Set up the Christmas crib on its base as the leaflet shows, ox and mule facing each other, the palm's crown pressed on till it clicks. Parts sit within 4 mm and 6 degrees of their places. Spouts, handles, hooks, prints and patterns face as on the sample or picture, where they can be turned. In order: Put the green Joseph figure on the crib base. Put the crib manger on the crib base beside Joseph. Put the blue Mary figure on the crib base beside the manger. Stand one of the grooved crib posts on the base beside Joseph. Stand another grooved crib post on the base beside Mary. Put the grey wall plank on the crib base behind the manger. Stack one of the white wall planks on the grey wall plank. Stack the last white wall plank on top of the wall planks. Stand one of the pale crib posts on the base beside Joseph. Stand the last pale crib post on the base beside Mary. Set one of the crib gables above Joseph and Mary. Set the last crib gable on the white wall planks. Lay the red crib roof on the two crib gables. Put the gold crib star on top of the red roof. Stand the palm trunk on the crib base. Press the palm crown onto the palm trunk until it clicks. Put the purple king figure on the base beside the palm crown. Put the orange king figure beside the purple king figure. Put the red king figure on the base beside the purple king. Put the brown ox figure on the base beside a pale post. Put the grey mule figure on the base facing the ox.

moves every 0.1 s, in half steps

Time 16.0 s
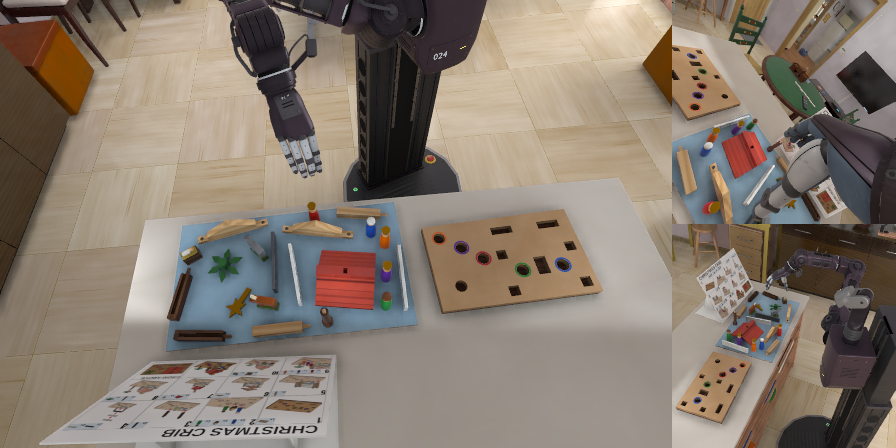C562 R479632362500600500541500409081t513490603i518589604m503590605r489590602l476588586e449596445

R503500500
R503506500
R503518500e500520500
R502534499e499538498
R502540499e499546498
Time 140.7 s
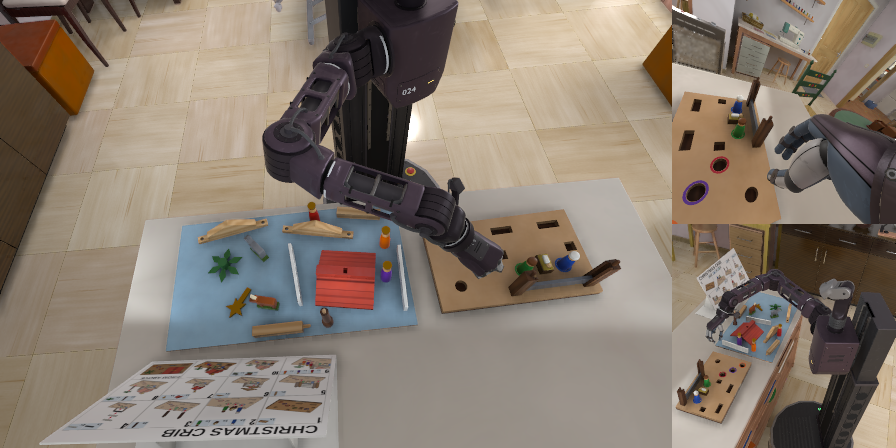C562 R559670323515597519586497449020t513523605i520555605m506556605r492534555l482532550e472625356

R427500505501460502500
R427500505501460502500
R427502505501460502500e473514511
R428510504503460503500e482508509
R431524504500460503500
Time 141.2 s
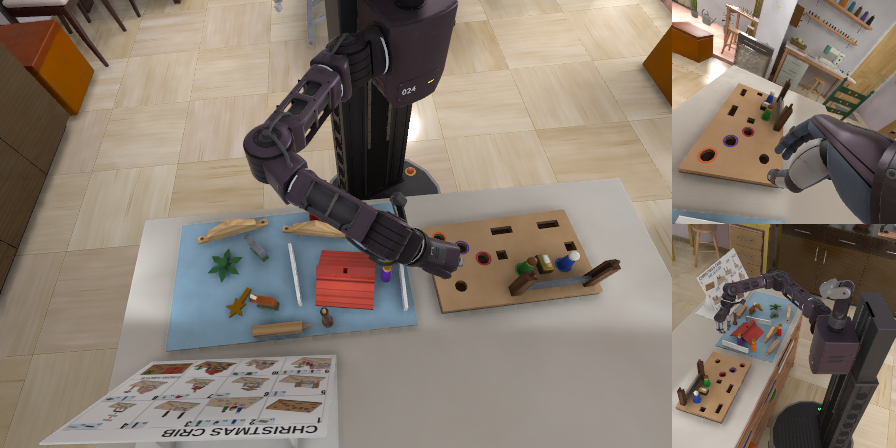C562 R539671323506597524598499482020t513523605i520555605m506556605r492534555l482532550e464630359

R438556503500464503500
R448582503500472503500
R467598504501482502500
R485594504
R497578503498496501500
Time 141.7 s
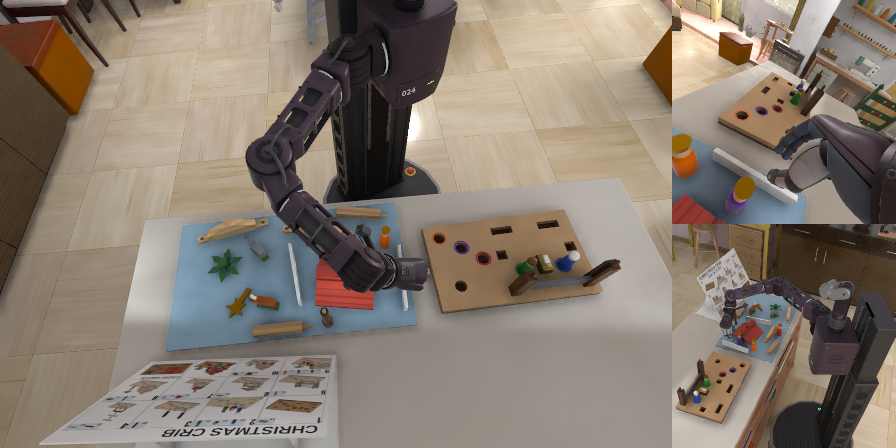C562 R527692324500597525600499503020t513523605i520555605m506556605r492534555l482532550e463639359

R501556502e511516494
R501530502
hold
hold
hold
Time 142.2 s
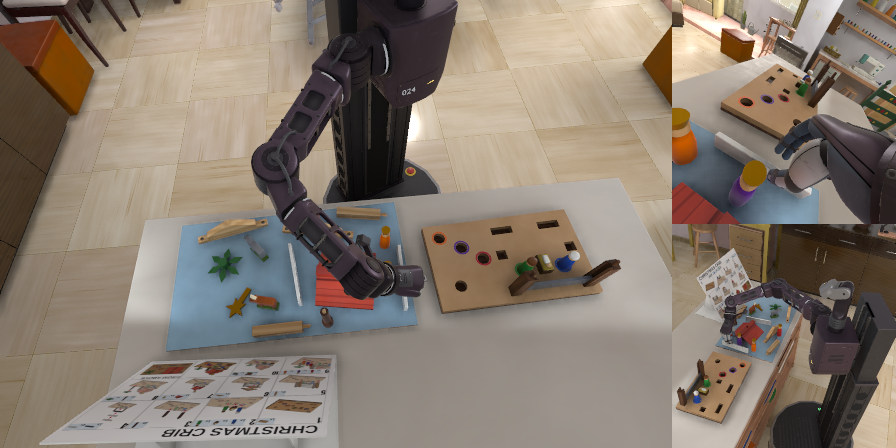C562 R527699324499597525600500504020t513523605i520555605m506556605r492534555l482532550e464641359

hold
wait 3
R501514502
R501528502501502502500
R501532502
R501526502500500500500
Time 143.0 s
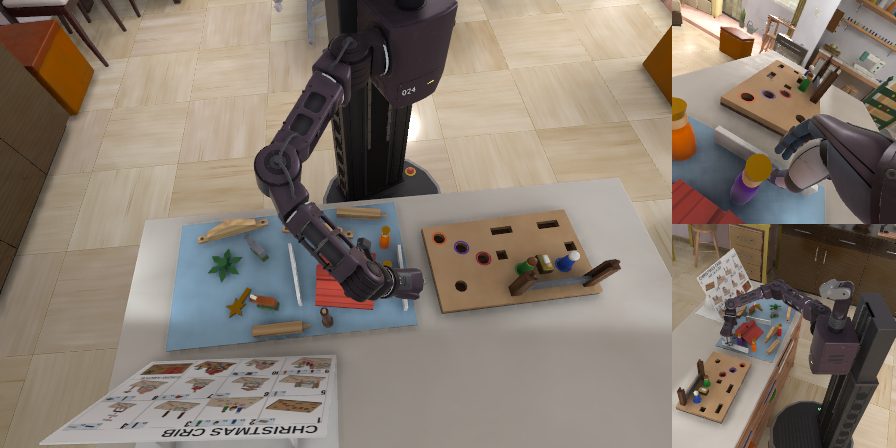C562 R527704323499597525600501503020t513523605i520555605m506556605r492534555l482532550e465643358

R503514503
hold
hold
hold
Rt500505500i500495500m500495500
hold
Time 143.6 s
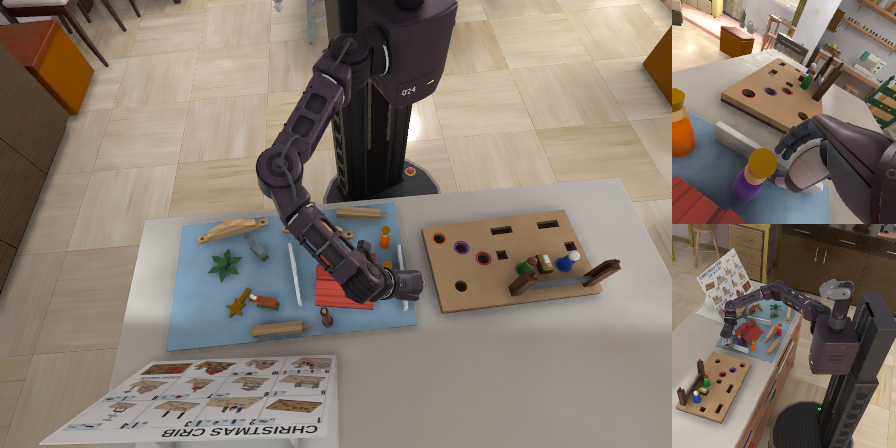C562 R528706324499597525600500503018t513524605i520554605m506555605r492534555l482532550e465644358

Rt500505500i500495500m500495500
Rt500505500i500495500m500495500
Rt500505500i500495500m500495500
Rt500505500i500495500m500495500
Rt500502499i500499499m500499499
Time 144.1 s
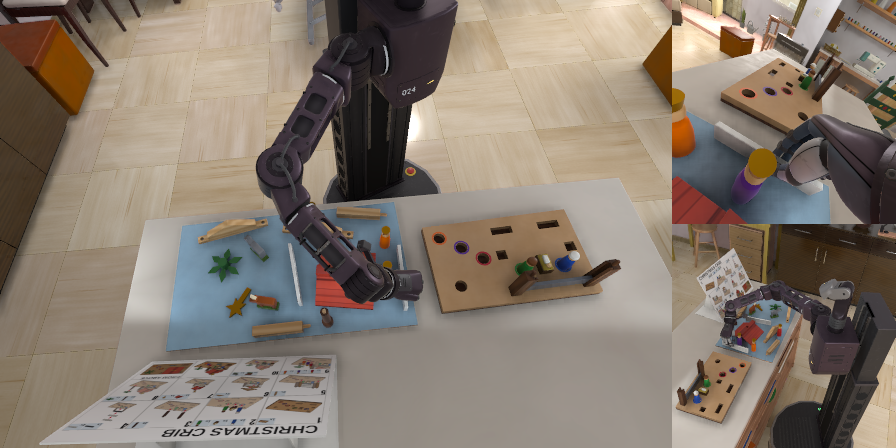C562 R528706324499597525600500503006t513530605i520547606m506548606r492534555l482532550e465644358

Rt501510496i499496498m499497498r500500499l500500499
Rt502518493i498493497m499493496r500500498l501500498
Rt502522491i498490496m499490495
R501486502t502520492i498489496r500500498l501500498
R501460502r500500498l501500498
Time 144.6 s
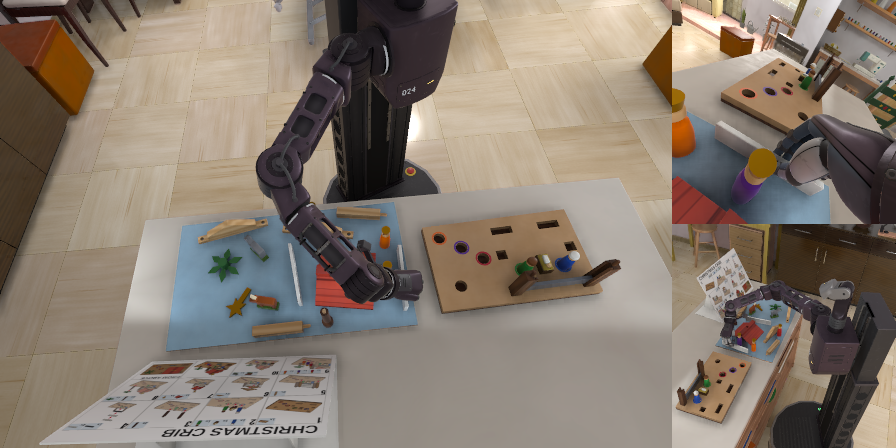C562 R528705324499597525600500503003t513532604i520547605m505547605r492534553l483533548e465644358

R510434500500506500500r500500498
R527416501500514500500r500500498l500500498
R546416499500524500500e497462500
R561432499500532500500r500500498l500500498e507464497
R568452499500536500500e515468493
